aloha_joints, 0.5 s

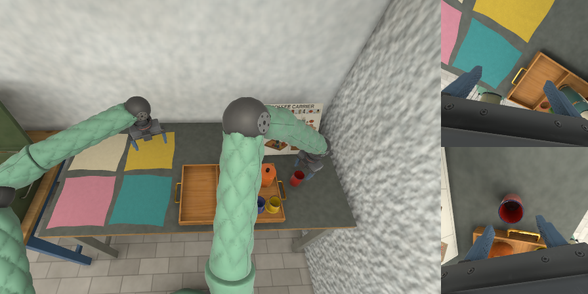R joints 138 14 119 108 -137 -47 -7, 469 -796 965, 0 0 -100, -99 -13 0, 74. L joints 105 14 -85 90 104 -98 78, 738 -146 1126, 0 0 -100, 0 -100 0, 110. Torso joints 574. Base. Camera 120 -213 1902, 53 -22 -82, -34 -94 3
[1.832, 0.236, -1.492, 1.566, 1.818, -1.706, 1.357, 1.00, 2.415, 0.244, 2.071, 1.881, -2.389, -0.823, -0.123, 0.67, 0.574, 0.000, 0.000, 0.000]

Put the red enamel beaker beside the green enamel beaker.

[1.832, 0.236, -1.491, 1.567, 1.819, -1.706, 1.358, 1.00, 2.395, 0.259, 2.083, 1.862, -2.374, -0.814, -0.124, 0.67, 0.574, 0.000, 0.000, 0.000]
